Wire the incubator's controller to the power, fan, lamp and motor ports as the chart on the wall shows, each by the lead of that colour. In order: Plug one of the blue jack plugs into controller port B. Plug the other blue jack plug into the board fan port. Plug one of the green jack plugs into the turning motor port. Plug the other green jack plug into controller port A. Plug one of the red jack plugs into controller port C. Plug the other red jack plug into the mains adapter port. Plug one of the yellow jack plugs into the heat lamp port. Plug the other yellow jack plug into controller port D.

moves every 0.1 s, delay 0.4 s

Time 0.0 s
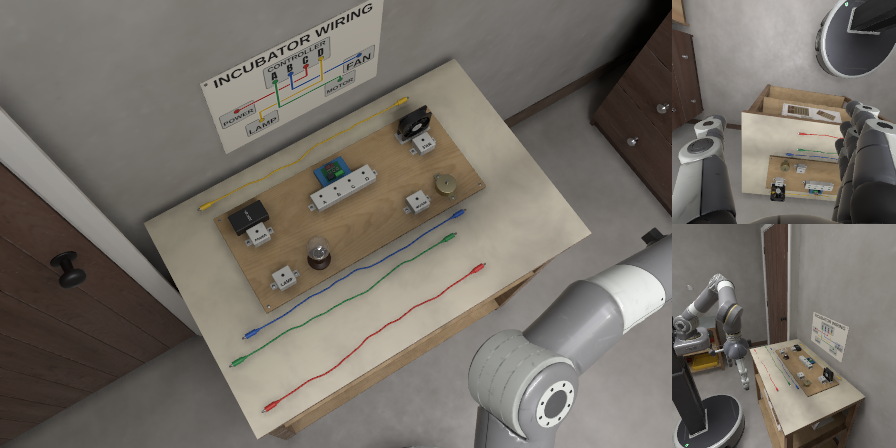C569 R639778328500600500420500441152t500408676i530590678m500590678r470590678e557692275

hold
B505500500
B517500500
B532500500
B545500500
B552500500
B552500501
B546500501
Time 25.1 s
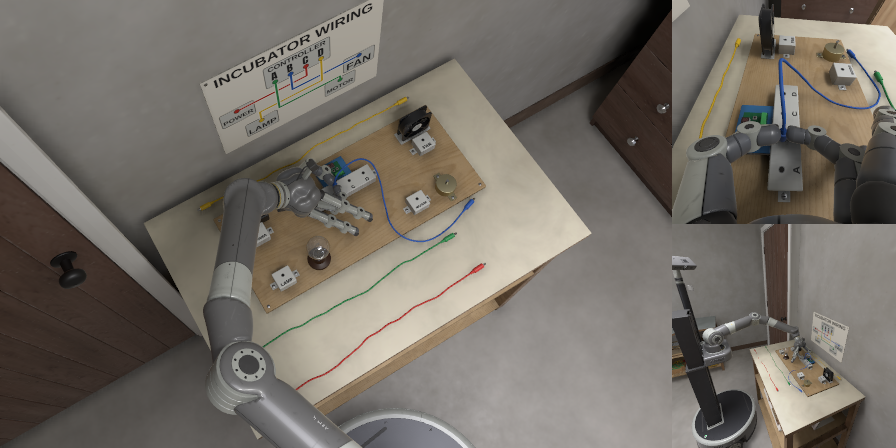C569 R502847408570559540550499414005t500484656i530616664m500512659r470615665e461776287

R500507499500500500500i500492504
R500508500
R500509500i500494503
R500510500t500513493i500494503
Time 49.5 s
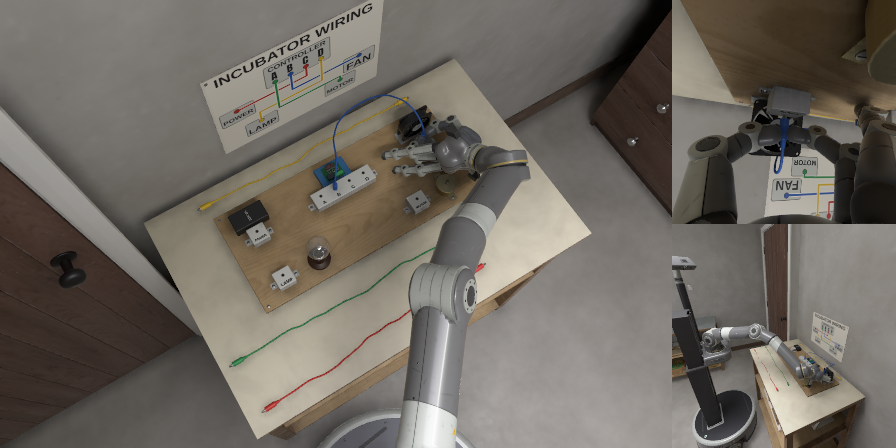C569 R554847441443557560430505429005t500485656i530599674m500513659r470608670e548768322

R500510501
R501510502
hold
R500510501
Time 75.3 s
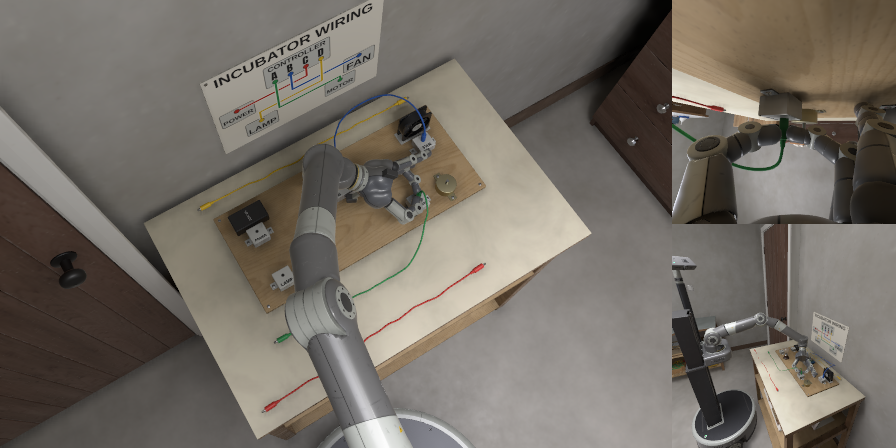C569 R551848401582557500499502600005t500485656i530600675m500513659r470603673e496765312

R489481499500499501500t500492501i500507496m500509500r500506496
R481470495500496506500t500491501i500514491m500511500r500508495
R478465489500494511500i500519487m500508500r500515489
R478466483500492514500i500516488r500511492
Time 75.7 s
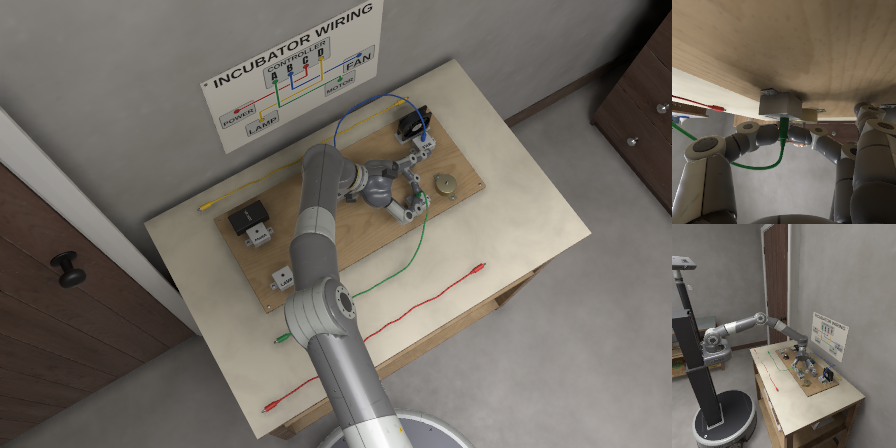C569 R551848401582557500499502600009t500482657i530600675m500515660r470603673e495765312

R480473478500491516500i500511491r500514489
R479480474499491516500i500507494r500512490
R477484472498491516500r500509492
R475487471497491516500
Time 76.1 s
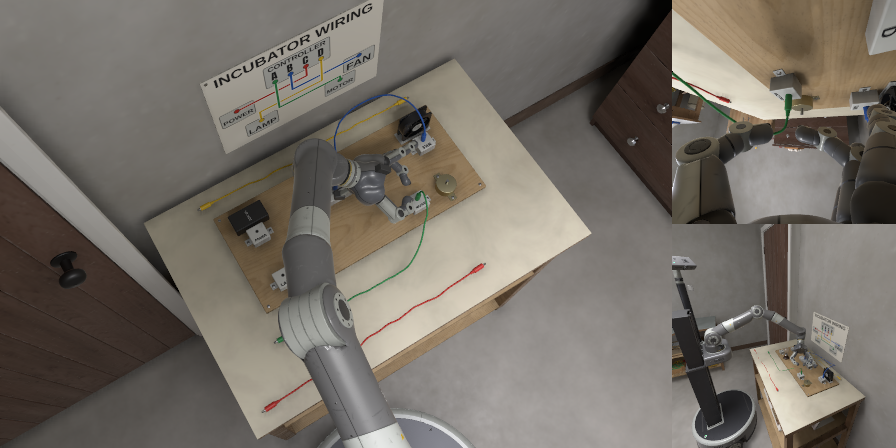C569 R543834398575566506491501600028t500474657i530615665m500525660r470611668e494750306

R475489469497491517500i500501499r500505496
R474491468496491517500r500503497
R472493467495491516500r500503497
R472495467495491516500r500505496
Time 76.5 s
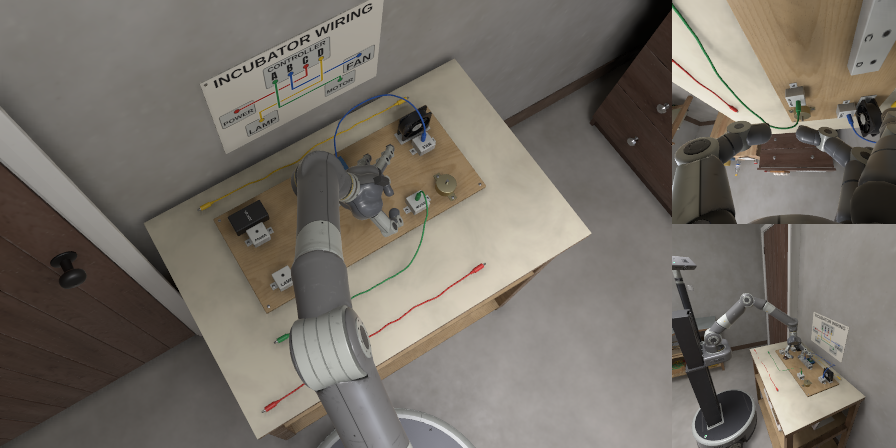C569 R532826386556582515476498597030t500472657i530624658m500525660r470619662e500725291

R471497467494490516500
R472498466493490516500
R471499467493491515500r500505496
R471500467493491515500
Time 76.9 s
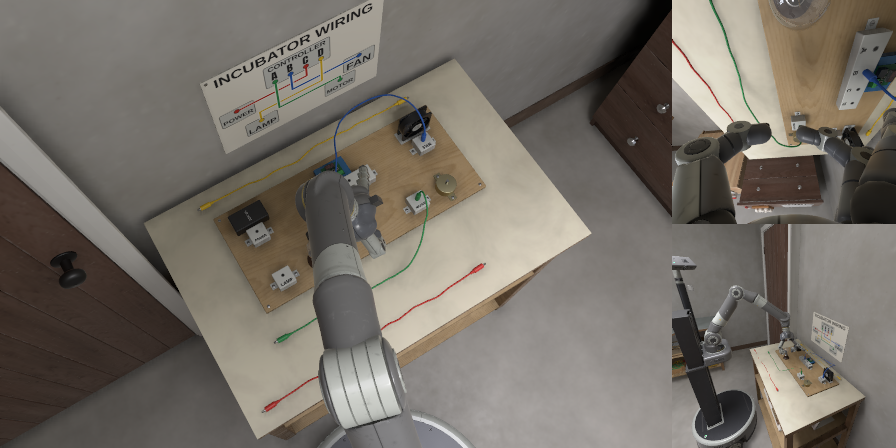C569 R519823372532593517463496593030t500472657i530624657m500525660r470618663e510710278

R471501467492490515500r500501498
R472503468491490515500
R472504468490490515500
R472506469490490514500r500501500
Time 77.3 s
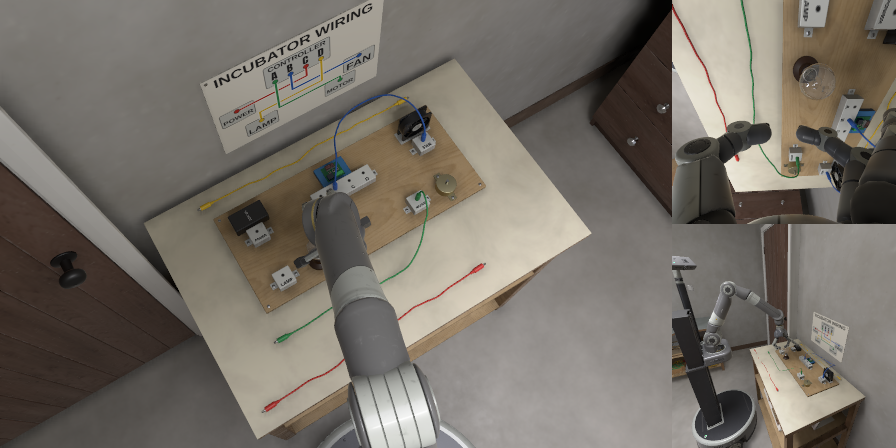C569 R506822357508599512450494586030t500472657i530624657m500525660r470624658e520702268

R473507470490489514500r500500501
R474509472489489514500r500500501
R475511474489490513500
R476514475489490512500
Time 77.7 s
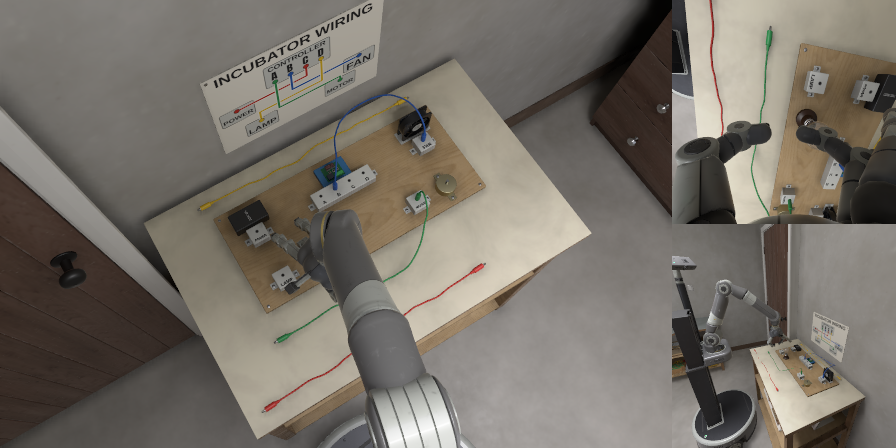C569 R493823342486599500438492578030t500472657i530624657m500525660r470624657e525700264

R477517477488489512500r500501499
R481521480488490512500
R484525484488490511500
R488529489490492509500r500502498
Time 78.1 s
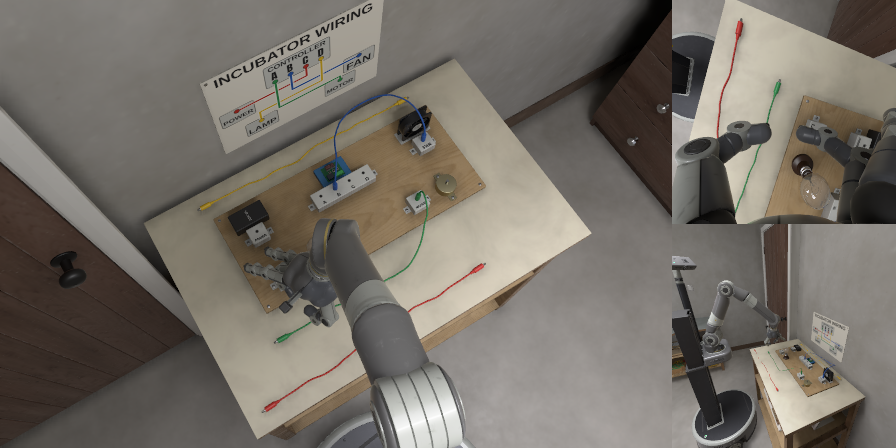C569 R482826331471594484429490570030t500472657i530624657m500525660r470624658e527701267

R492531494492494507500
R497527497495496504500
R500520499
R500511499500500501500
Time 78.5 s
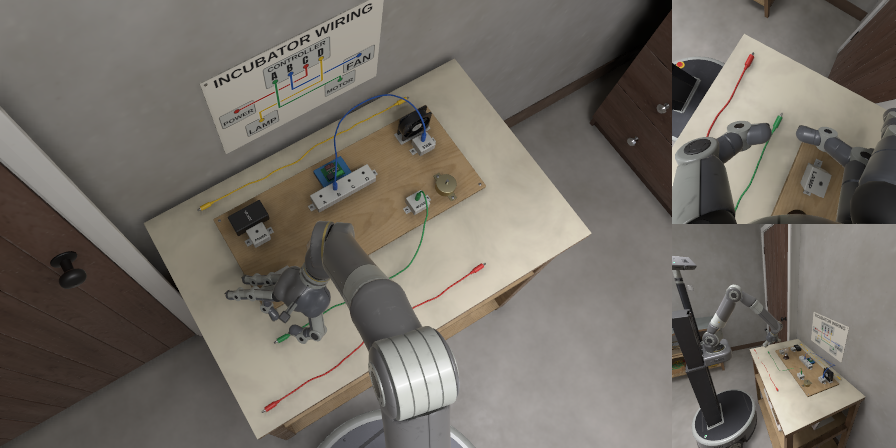C569 R472837321460583462419488558030t500472657i530624657m500525660r470623658e527708280

Rr500503497
hold
hold
R501508500
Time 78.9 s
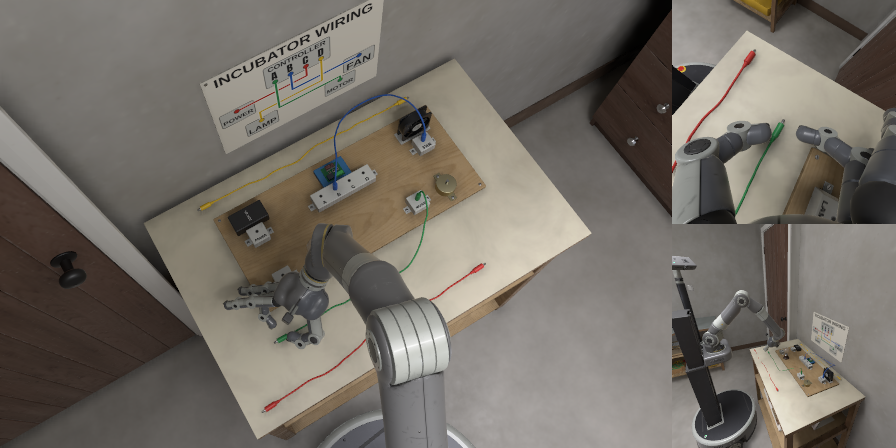C569 R471847319458579454417487555030t500472657i530624657m500525660r470623659e527717292

R501515501499501500500
R500519501
R500518501
R500516500
R500513500
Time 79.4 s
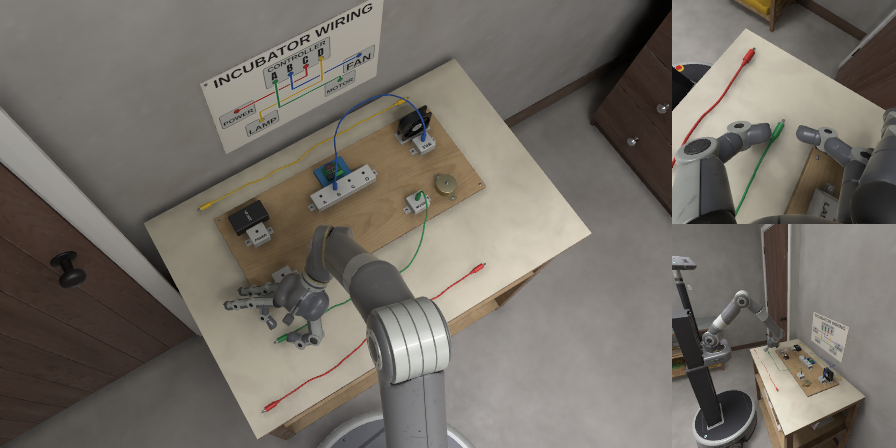C569 R471849319458579455417487555030t500472657i530624657m500525660r470622659e527718293

R500509500
R500506499
R500504500
R500503500t500499501
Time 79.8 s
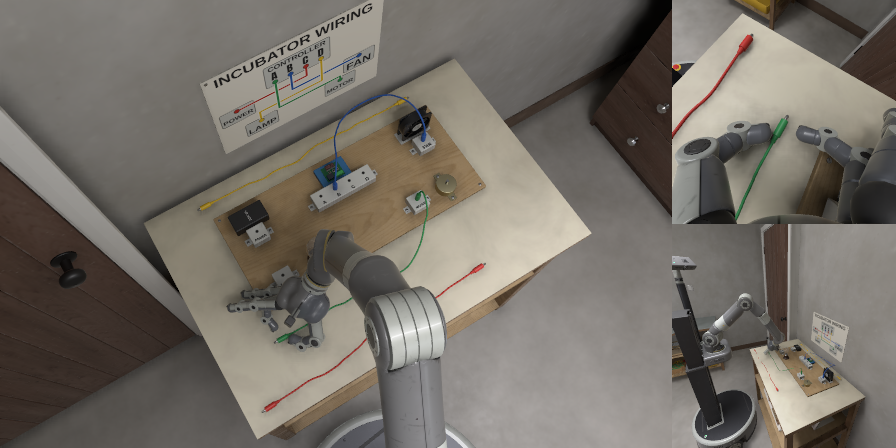C569 R471856319457578454418487555030t500472657i530624657m500525660r470622659e526723298

Rt500499502
hold
Rt500502502m500496500r500502498
Rt500504502m500495500
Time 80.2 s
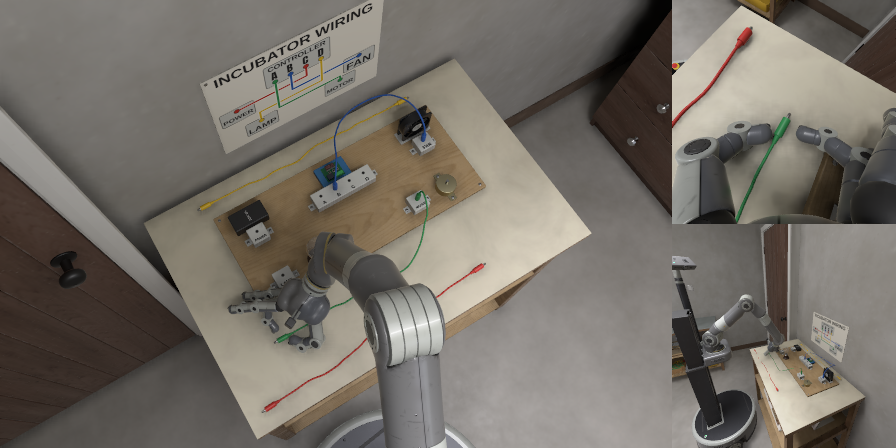C569 R471859319457578454418488556029t500473656i530624657m500525660r470622659e526725299

Rm500495500
Rt500503501m500495500
Rt500503501m500495500
Rm500495500
Rt500503501m500495500
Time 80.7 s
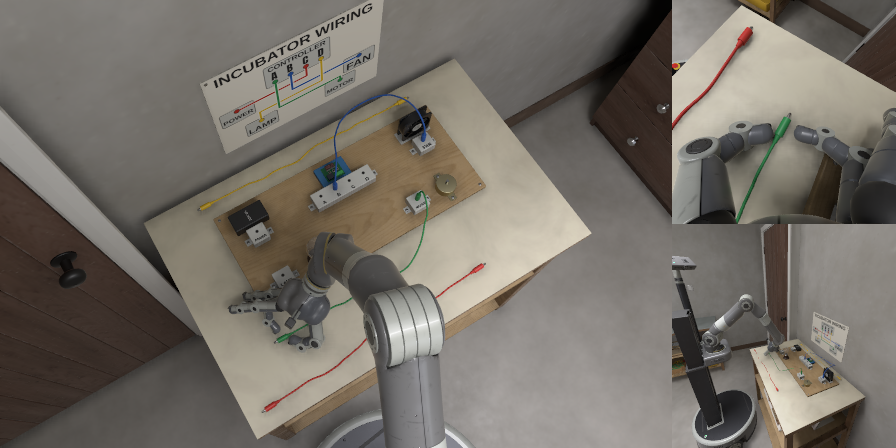C569 R471859319458578454418488556023t500475657i530624657m500522660r470622660e526724299

Rt500503501m500495500
Rt500504501m500495500
Rm500495500
Rt500499500m500499499
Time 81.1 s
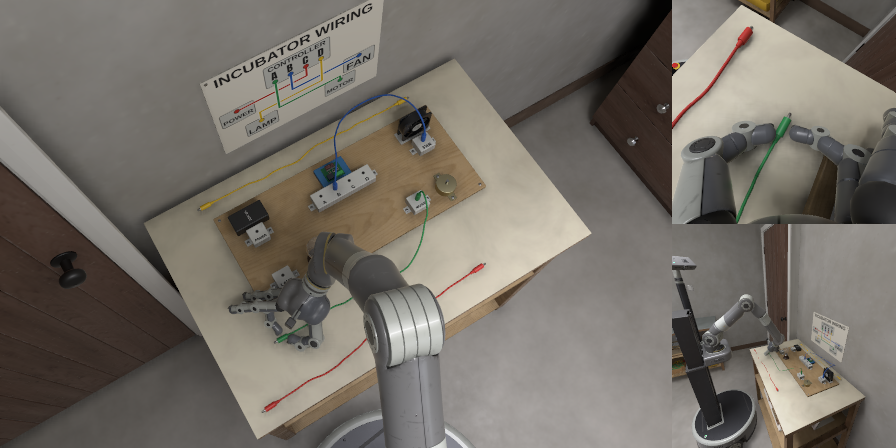C569 R471859319458578454418488555015t500478657i530624657m500516660r470622660e526724299

Rt500501499i500498502m500495497r500501499
R499503500t500503499i500496504m500494497
Ri500495504m500495498r500499500
Ri500495504
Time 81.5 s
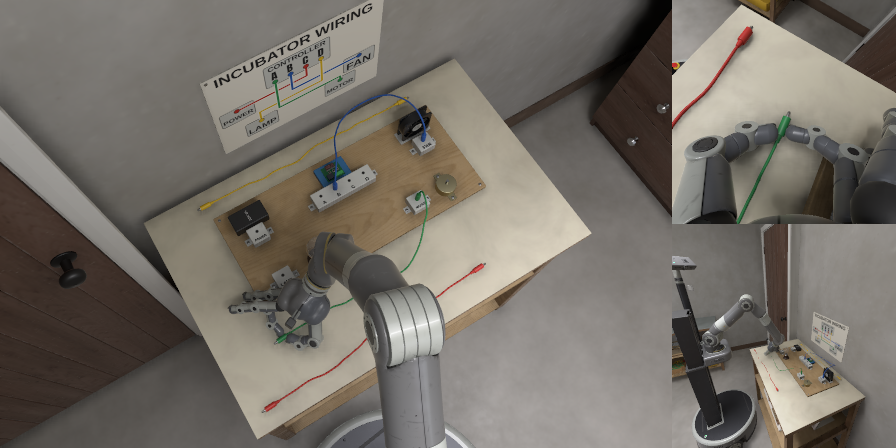C569 R471859319457578454418487555008t500481658i530624657m500512661r470622660e526724299

Rt500503499i500495503m500495498r500499500
Rt500504499i500496503m500494497
Ri500496503m500493497r500499500
R500502499t500505498m500492496
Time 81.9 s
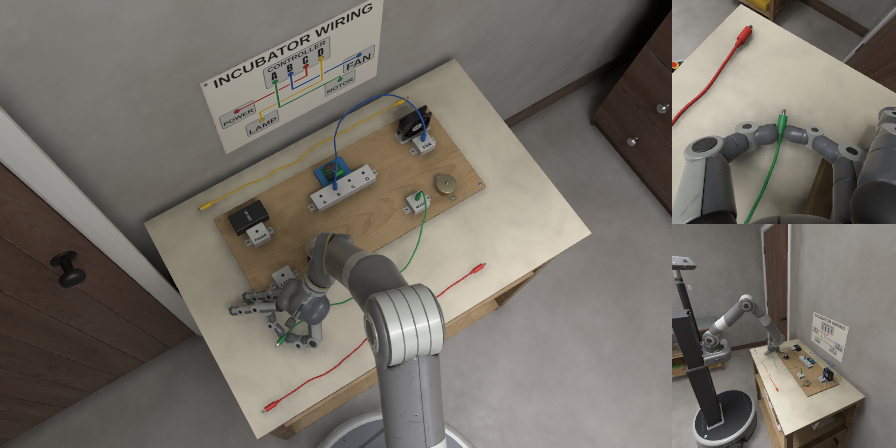C569 R471859319457578455418487555005t500481657i530620661m500510659r470620661e526725299

R500498499t500506498i500497502m500491496
R501493499i500497502m500490495r500499500
R501490499t500507497i500497502m500489494
R500488500t500508497i500497502m500488493r500503498
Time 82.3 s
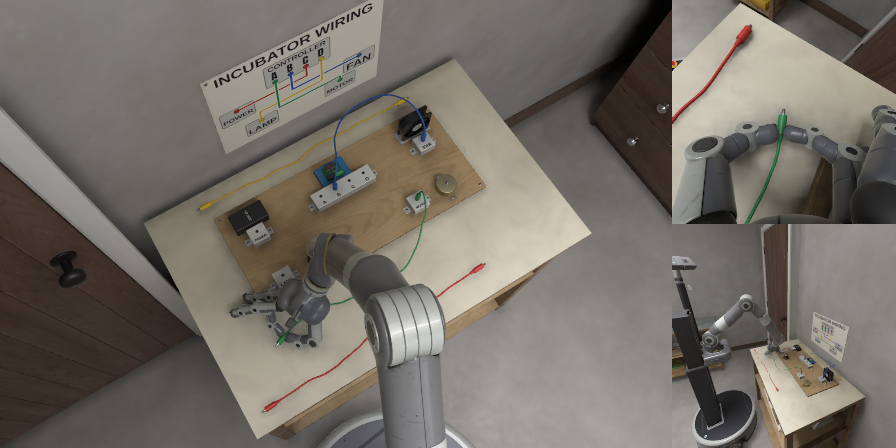C569 R471859320457578455418486555005t500482657i530615664m500510660r470618663e526724299

R500482500499500499500t500508496i500495504m500487492r500503498
R501474501500501498500i500493505r500500499
R504464502502501497500i500492505r500496502
R508457504505501496500i500493504r500495503
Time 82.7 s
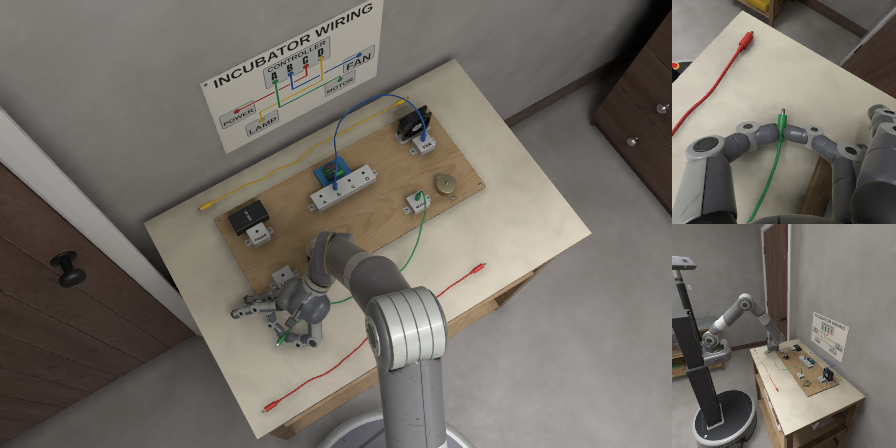C569 R471856319457578455418487555004t500482658i530612667m500510661r470612668e527723298

R515456509508502494500t500509495i500494503m500486491r500492505
R522458514509503492500t500510495i500494503m500484490r500492505
R527462519510503491500t500511494i500495502m500483489r500492505
R531467522511503490500t500512494m500481489
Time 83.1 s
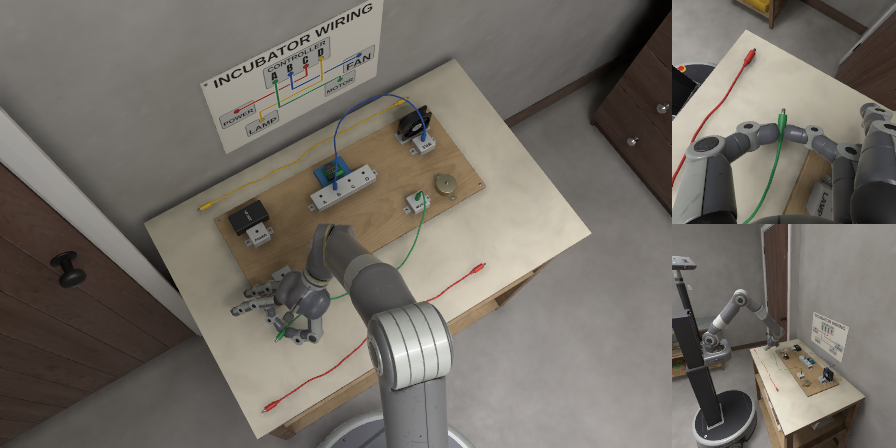C569 R473843320459581457418488556004t500482658i530604672m500510661r470610668e527716290

R533472525512503489500t500512493i500500499m500481487r500498501
R533475529512503489500i500503499m500480487r500501499
R532478532512503489500t500513493m500479486
R531481534513503488500t500513492i500502499m500479485r500500499
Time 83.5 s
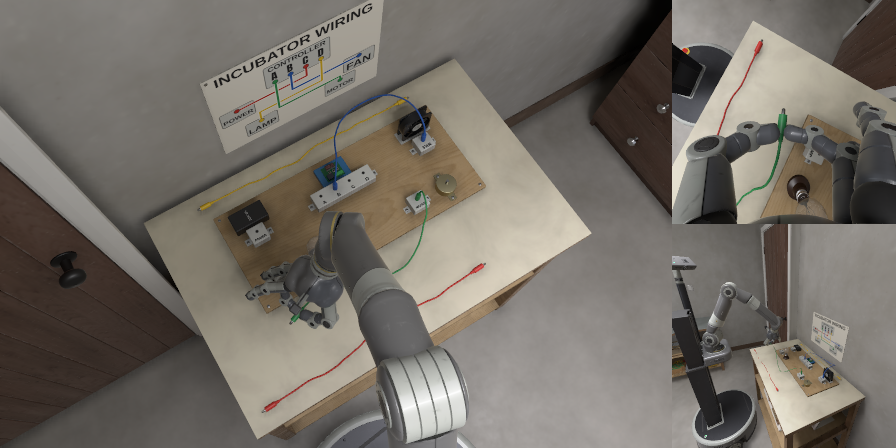C569 R483825327468591472420489559004t500483658i530597675m500510661r470602673e529704273

R528483535513503487500m500478485r500498500
R524484536513503487500t500514491m500477484r500498501
R519486538514503488500i500499500
R514488539514503488500t500515491i500499501m500476483r500498501
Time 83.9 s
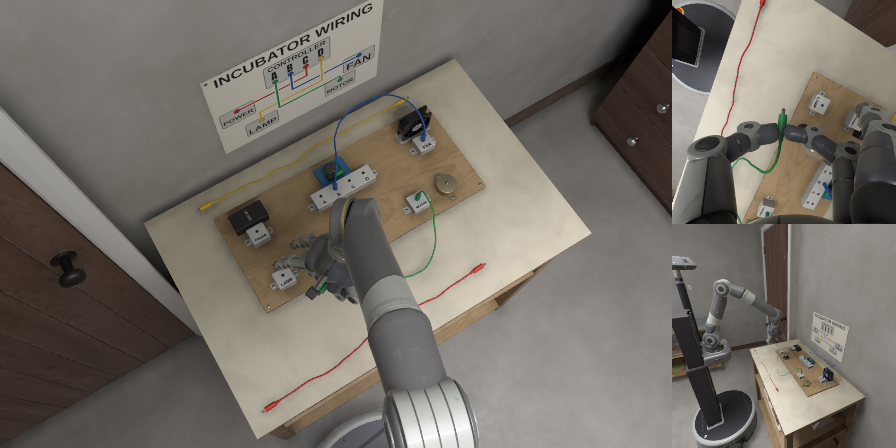C569 R498814340482598491421491561004t500483658i530600674m500510661r470602673e530699263

R509491539513503487500
R503495539513502486500t500516490i500498501m500475481r500497501
R497497539514502487500
R492498537514502487500i500497501m500474481r500498501
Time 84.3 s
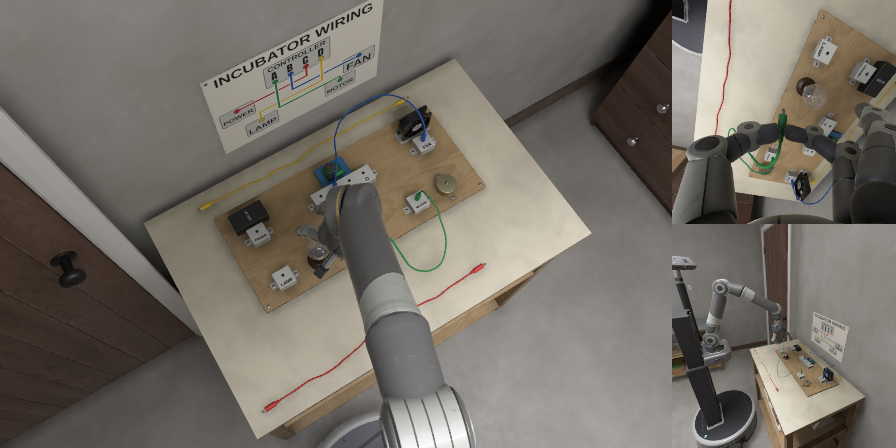C569 R508807357500599511423493563004t500483658i530599674m500510661r470600674e529698261

R488501537514502487500
R483505537514502487500
R479509535513502486500
R475513533513502486500
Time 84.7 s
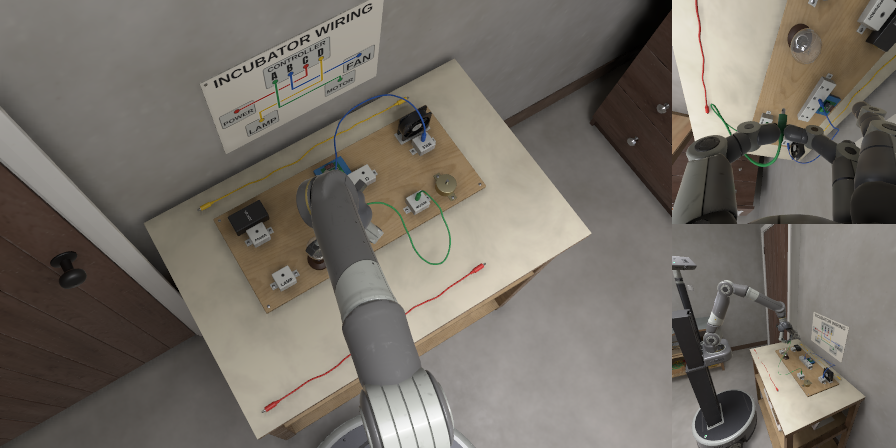C569 R510805372517595527424495565004t500483658i530597675m500510661r470597675e523701266

R473519530514502486500
R474526527513501486500
R477536522512501487500
R482543516511501489500e460541516
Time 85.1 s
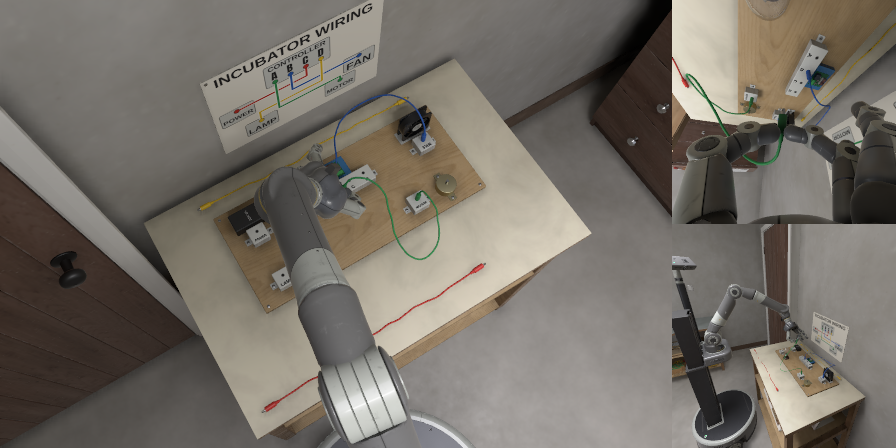C569 R503806390538581544427498568004t500483658i530596675m500510661r470595676e511708274

R488542509508500492500e470535512
R495537504504499495500
R498530501502499498500
R499522500t500515491i500498501m500476483r500498501
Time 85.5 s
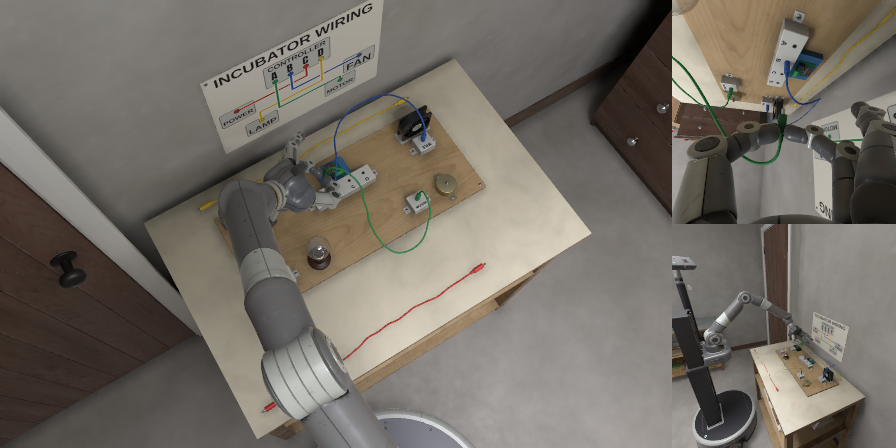C569 R494818401554564555429499570004t500483658i530596675m500510661r470595676e491723282

R500512499t500511493i500496502m500481487r500496502
Rt500508495i500495502m500486491r500495502
Ri500498501r500498501
Rr500501500
